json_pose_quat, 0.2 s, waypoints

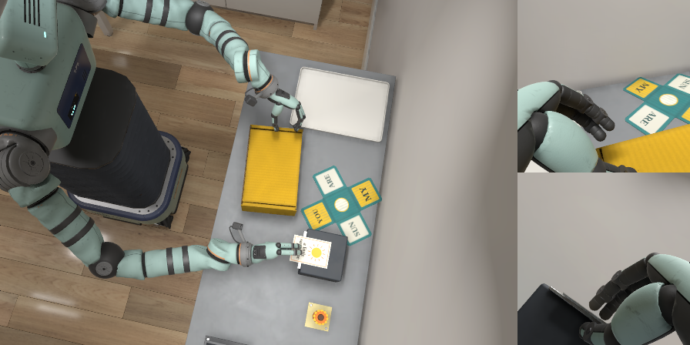R 748 -261 76, 86 24 -46, 47 1 88, 13, tips 13 26 104, 18 51 105, 3 53 105. L 664 43 150, 16 -55 -82, -96 -27 0, 38, tips 13 -10 105, 18 -61 105, 4 -60 106. Base. Camera 684 -408 1280, -6 27 -96, 98 21 0
{"right": {"position": [0.748, -0.261, 0.076], "rotation": [0.289, 0.554, 0.649, 0.434], "gripper": 0.013, "thumb": [0.013, 0.026, 0.104], "index": [0.018, 0.051, 0.105], "middle": [0.003, 0.053, 0.105]}, "left": {"position": [0.664, 0.043, 0.150], "rotation": [0.183, 0.761, -0.574, 0.240], "gripper": 0.038, "thumb": [0.013, -0.010, 0.105], "index": [0.018, -0.061, 0.105], "middle": [0.004, -0.060, 0.106]}, "base": [0.000, 0.000, 0.000]}

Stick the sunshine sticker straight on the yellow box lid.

{"right": {"rotation": [0.288, 0.555, 0.648, 0.434], "gripper": 0.016, "thumb": [0.013, 0.025, 0.105], "index": [0.018, 0.053, 0.105]}, "left": {"gripper": 0.023, "thumb": [0.013, -0.018, 0.105], "index": [0.018, -0.053, 0.105], "middle": [0.004, -0.050, 0.106]}}
